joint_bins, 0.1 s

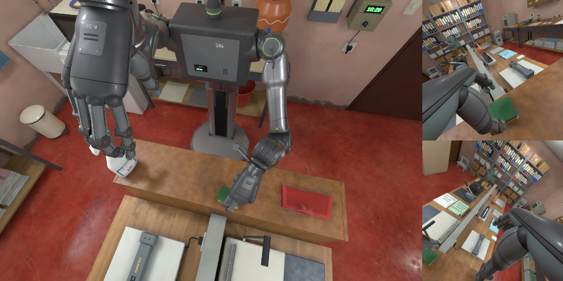R joints 120 7 38 13 -116 27, 710 33 582, 0 0 -100, 100 0 0, 114, tips 18 -13 147, 25 124 148, 5 125 149, -15 125 145, -33 123 122. L joints 39 21 112 35 -102 24, 688 209 82, 4 -27 -96, -98 15 -8, 80, tips 17 -7 148, 28 -105 149, 7 -105 149, -12 -48 78, -25 -46 71. Torso joints 885. Camera 870 215 860, -45 -16 -88, -24 97 -5

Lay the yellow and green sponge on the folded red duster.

128 128 128 128 128 128 255 128 128 128 128 128 128 128 128 128 128 128 128 128 128 128 125 126 128 126 131 125 178 128 128 128 128 128 128 128 128 128 128 128 128 128 128 128 128
